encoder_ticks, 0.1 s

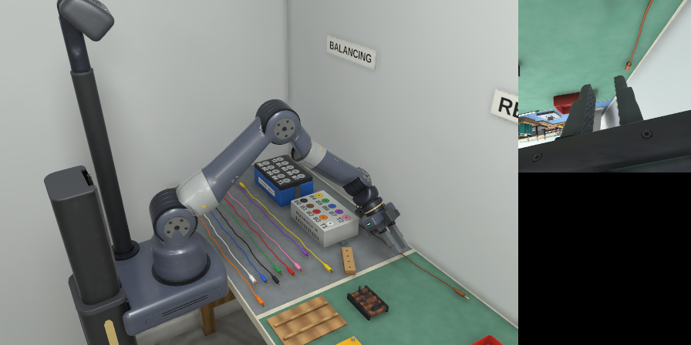R joints 11 59 70 -62 46 -75, 634 -255 103, 20 -68 -70, 96 29 -1, 25. Torso joints 550. Base. Camera -210 -995 966, 41 77 -49, 87 -49 -4
2174,2720,2844,1348,2569,1196,25,550,0,0,2048

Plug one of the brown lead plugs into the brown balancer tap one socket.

2217,2776,2812,1196,2484,1245,25,550,0,0,2048
